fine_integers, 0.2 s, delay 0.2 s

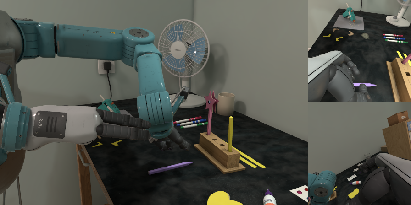R 471 38 228, 18 89 -42, 98 -12 15, 96, tips 15 -12 123, 21 106 124, 4 106 125. L 507 326 61, 51 49 -71, 85 -44 30, 16, tips 17 -25 106, 17 -68 107, 7 -43 74. Camera 685 -344 402, -33 90 -29, 94 35 0
47063,3849,22801,-16000,-15557,-11708,9600,1501,-1199,12308,2122,10561,12426,403,10631,12534,50699,32645,6087,-23034,-15908,-11342,1580,1693,-2510,10625,1710,-6836,10732,653,-4344,7381

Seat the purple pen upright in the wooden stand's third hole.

47052,3812,22788,-16003,-15555,-11707,9600,1500,-1198,12309,2123,10560,12426,403,10630,12534,49322,32606,3192,-24636,-10548,-10049,1605,1671,-2511,10647,1681,-6858,10774,574,-4325,7341
